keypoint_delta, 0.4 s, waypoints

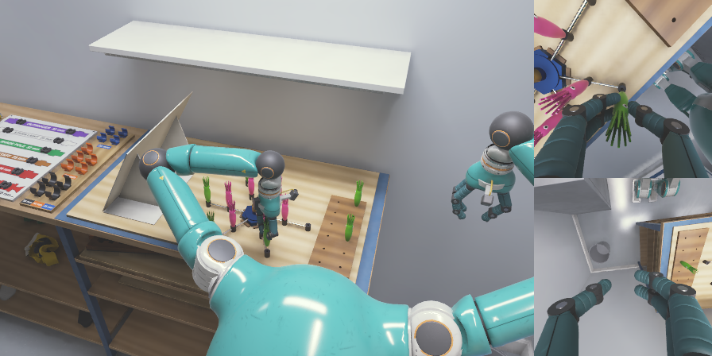R 459 647 725, 5 99 15, -92 -1 38, 31, tips 0 -25 145, 12 24 147, -12 23 147. L 2 864 885, -3 100 1, 33 2 -94, 9, tips 0 13 144, 12 -11 146, -12 -14 146. Base. Camera 975, 0 60 80, 100 0 0

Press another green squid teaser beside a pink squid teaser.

R500500500496500502505500499t500501500i500500500m500500500 L499504501497500508503501491t500464476i500531482m500531482 B500500500
